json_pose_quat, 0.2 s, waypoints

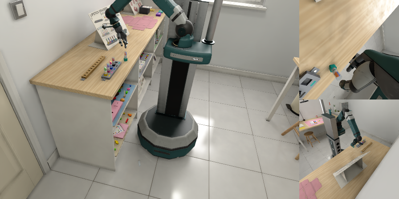R 19 -421 904, 68 42 -60, -73 37 -57, 17, tips 16 24 124, 16 69 125, 6 43 74. Base. Camera 1364 65 1526, -77 -15 -62, -24 97 6
{"arm": {"position": [0.019, -0.421, 0.904], "rotation": [0.443, -0.557, 0.700, -0.054], "gripper": 0.017, "thumb": [0.016, 0.024, 0.124], "index": [0.016, 0.069, 0.125], "middle": [0.006, 0.043, 0.074]}, "base": [0.000, 0.000, 0.000]}

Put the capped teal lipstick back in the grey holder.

{"arm": {"position": [0.024, -0.419, 0.908], "rotation": [0.409, -0.659, 0.623, -0.100], "gripper": 0.013, "thumb": [0.016, 0.029, 0.123], "index": [0.016, 0.065, 0.124], "middle": [0.006, 0.043, 0.073]}}
